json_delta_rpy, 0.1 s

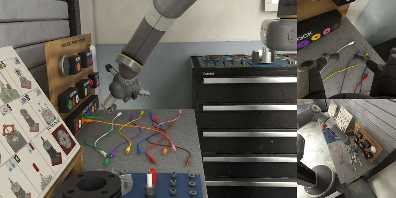R 679 -83 74, 38 -59 -71, -60 -74 30, 38, tips 0 -32 158, 30 125 157, 0 30 160, -30 124 157. Base. Camera 275 1131 411, 22 -94 -24, -97 -22 -3

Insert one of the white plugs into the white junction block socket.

{"arm": {"position": {"x": 1.6, "y": -14.4, "z": -5.6}, "rotation": {"roll": 2.3, "pitch": -2.0, "yaw": -2.5}}}
